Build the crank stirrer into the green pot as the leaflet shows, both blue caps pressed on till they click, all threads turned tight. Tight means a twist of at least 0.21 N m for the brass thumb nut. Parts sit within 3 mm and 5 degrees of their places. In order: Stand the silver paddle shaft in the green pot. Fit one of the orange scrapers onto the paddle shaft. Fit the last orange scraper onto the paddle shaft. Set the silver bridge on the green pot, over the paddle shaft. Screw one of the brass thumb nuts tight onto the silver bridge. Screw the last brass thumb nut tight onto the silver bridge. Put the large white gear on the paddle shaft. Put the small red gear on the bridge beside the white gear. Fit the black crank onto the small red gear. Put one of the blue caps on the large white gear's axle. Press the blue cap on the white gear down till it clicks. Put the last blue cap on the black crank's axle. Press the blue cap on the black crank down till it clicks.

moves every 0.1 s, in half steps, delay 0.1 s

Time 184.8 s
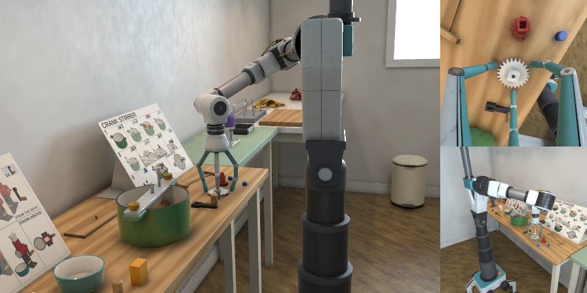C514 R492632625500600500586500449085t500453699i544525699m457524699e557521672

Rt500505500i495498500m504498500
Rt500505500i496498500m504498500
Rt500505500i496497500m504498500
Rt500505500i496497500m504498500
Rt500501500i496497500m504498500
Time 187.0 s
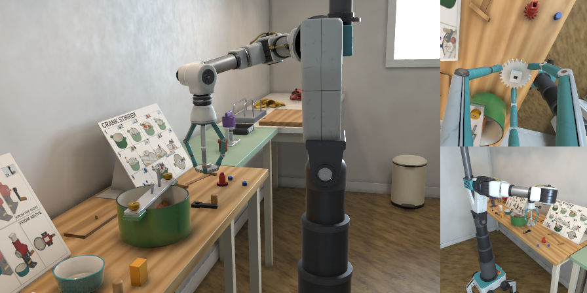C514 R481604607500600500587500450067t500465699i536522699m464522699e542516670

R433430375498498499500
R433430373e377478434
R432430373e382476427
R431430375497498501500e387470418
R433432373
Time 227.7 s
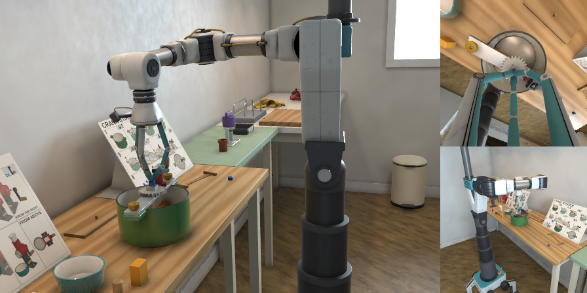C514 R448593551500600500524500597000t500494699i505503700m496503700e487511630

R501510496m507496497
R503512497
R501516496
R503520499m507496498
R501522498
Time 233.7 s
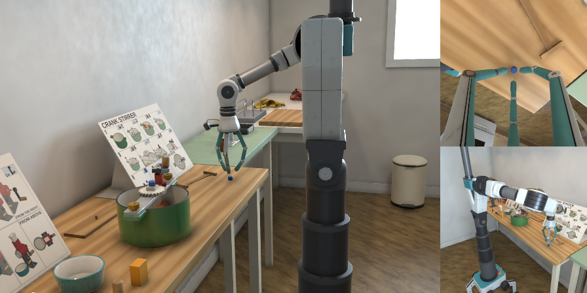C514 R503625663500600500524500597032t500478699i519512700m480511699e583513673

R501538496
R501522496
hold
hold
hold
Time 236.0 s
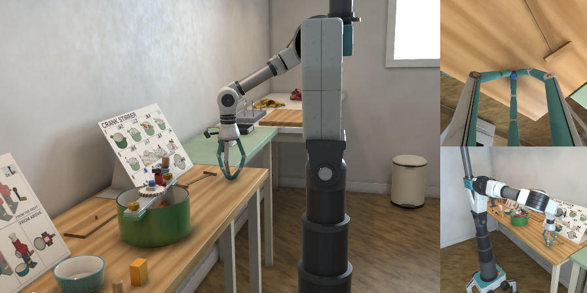C514 R503631663500600500523500597013t500489699i510507699m488507699e580514673

R484406462
R469396433
R456402410
R447414389
R440424378e421500507
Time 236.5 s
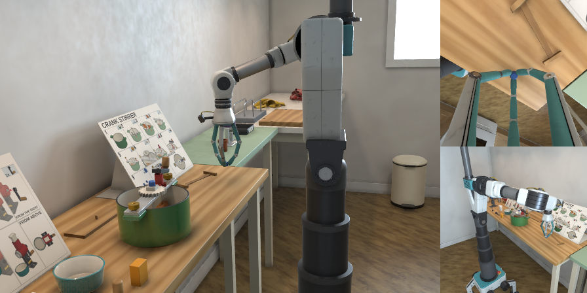C514 R498614653499600500523500597013t500489699i510507699m488507699e581512673

R438428373e407492504
R438430373e396492498
R440430374e391488494
R440430374e387488489
R440430374e380488479
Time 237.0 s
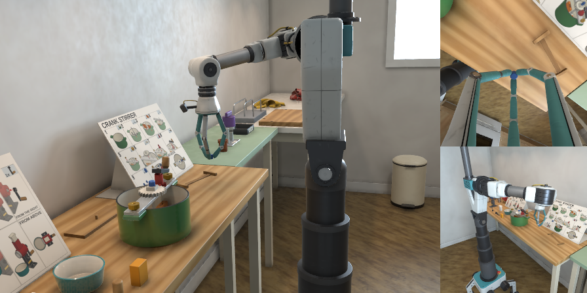C514 R485600629500600500523500597013t500489699i510507699m488507699e562512674

R440430372
R439430371
R439430371
R439430371
R440430372t500509497i487490494m514493495
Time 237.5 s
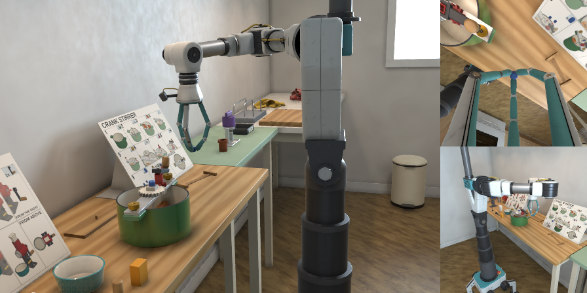C514 R472587604500600500523500597013t500489699i510507699m488507699e536509668

R440430372e379466430
R440430372
R439438371
R437454369i486492494
R442490379
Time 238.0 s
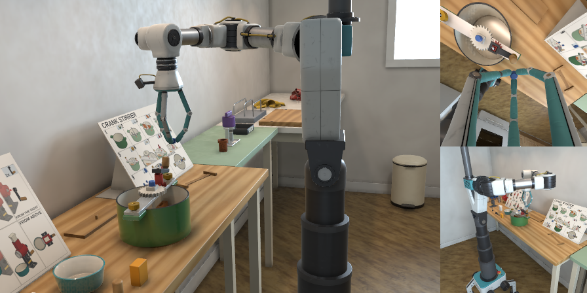C514 R461575582500600500523500597013t500488699i511506699m488508699e511503654

R455538403500498500500
R469566433
R484572462
R494554483
R501532492
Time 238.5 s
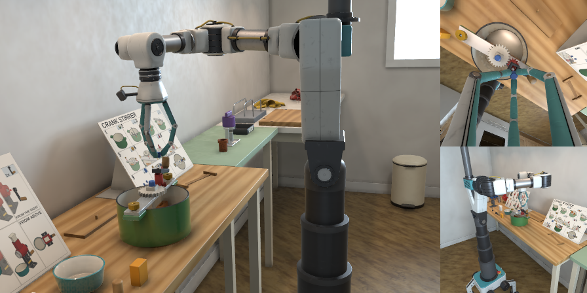C514 R451582564501600501522499597013t500489699i511506699m488508699e496505641

hold
hold
hold
hold
Ri485492494m513491495
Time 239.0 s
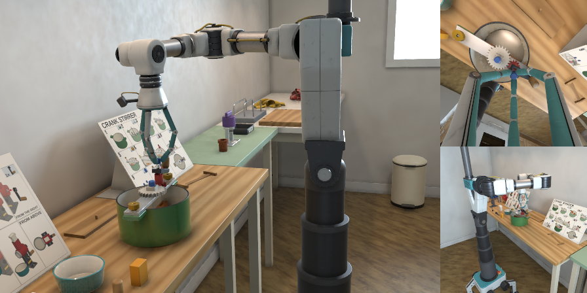C514 R451585564500600500522500597013t500489699i511506699m488508699e495508640

hold
hold
R501500498
R501506498m515493495
R501510496e501498503
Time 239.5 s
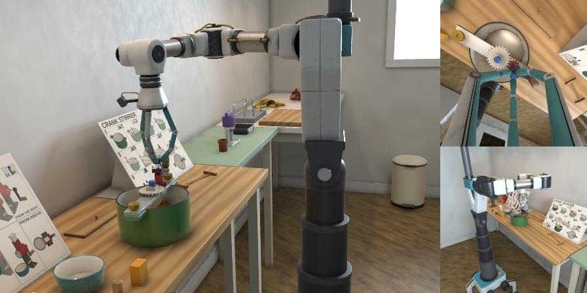C514 R451585564500600500522500597012t500489699i510507699m487507699e495508640

R501514496e503502503
R501512496
R501514496
R501514498
R501514498
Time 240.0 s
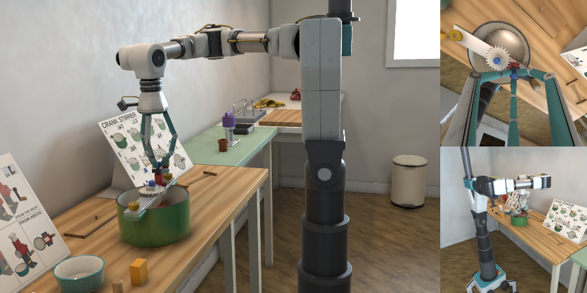C514 R451588564500600500522500597013t500489699i510507699m488507699e495508640

R501514498
hold
hold
hold
Ri487491494m515493494
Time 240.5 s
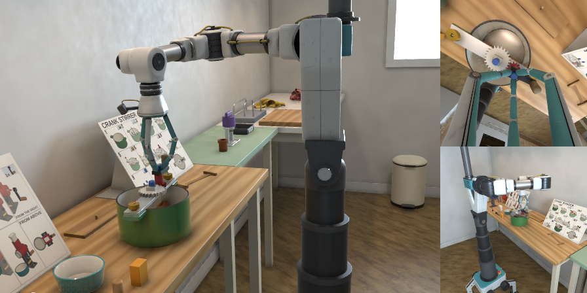C514 R451590564500600500522500597012t500489699i510507699m488507699e495509640

Rt500508498i489492495m513494495
Rt500503499i495497498m505497498
Rt500499500i500501500m499500500
R501496498i501501500m499501500
R503492497t500498500i501501500m499501500
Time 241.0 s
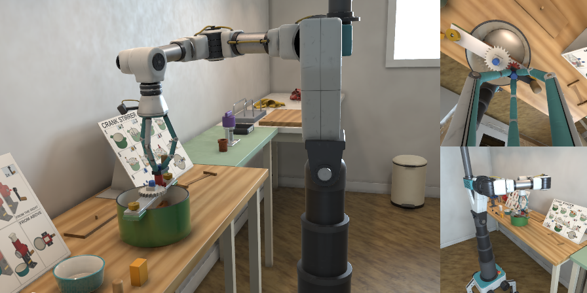C514 R451590564500600500522500597015t500487699i511507699m486508699e495509640

R503482497t500498500i502501500m498501500
R505472498t500497500i503501500m497502500
R505472498t500497500i503501500m498501500
Rm500501500
Rt500498500m501500500
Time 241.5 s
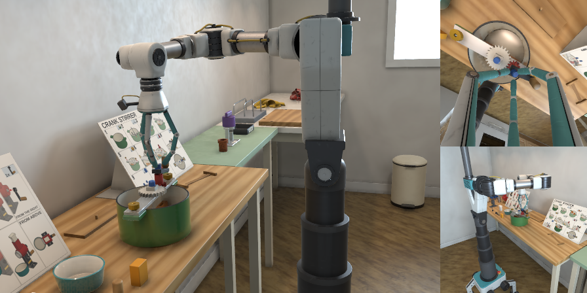C514 R451587564500600500522500597023t500483699i515509699m483509699e495508640

Ri501500500
R501496496
hold
Rt500501500i499499500m501499500
Rt500504500i496497500m504497500
Rt500504500
Rt500504500i496498500m504498500
